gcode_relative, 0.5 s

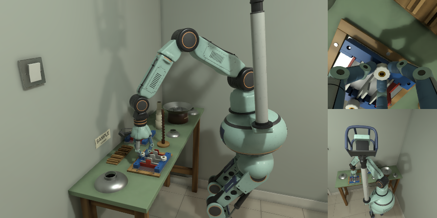R 437 285 45, -1 1 -100, -8 -100 0, 22, tips 0 -20 146, 16 9 146, -17 9 146. Base. Camera 126 1280 634, 19 -92 -33, -98 -19 -2

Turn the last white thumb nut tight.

G91 G1 X-0.4 Y-0.2 Z-0.1 A-0.3 B-0.3 C-31.7 S28.4
M100 (thumb) 0.0 -11.6 3.4
M100 (index) 15.5 8.8 6.4
M100 (middle) -15.0 9.7 6.5
